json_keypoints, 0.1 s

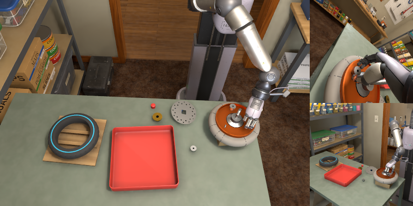R 590 44 124, 0 0 -100, 90 -43 0, 28, tips 12 19 105, 20 59 105, 5 60 105, -9 34 55. Base. Camera 1129 -300 984, -58 -3 -81, -5 100 0
{"arm": {"points": [590.2, 44.4, 244.4, 568.6, 54.8, 124.4, 611.7, 34.1, 124.4], "thumb": [12.2, 19.3, 104.7], "index": [20.0, 59.5, 105.1], "middle": [5.5, 60.0, 105.2], "ring": [-8.8, 33.8, 55.1]}, "base": [0.0, 0.0, 0.000]}

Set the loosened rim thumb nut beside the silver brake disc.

{"arm": {"points": [588.9, 47.2, 243.7, 579.1, 63.3, 123.7, 598.4, 31.1, 123.6], "thumb": [12.2, 25.3, 104.7], "index": [20.0, 55.4, 105.1], "middle": [5.5, 54.9, 105.2], "ring": [-8.8, 33.8, 55.3]}}
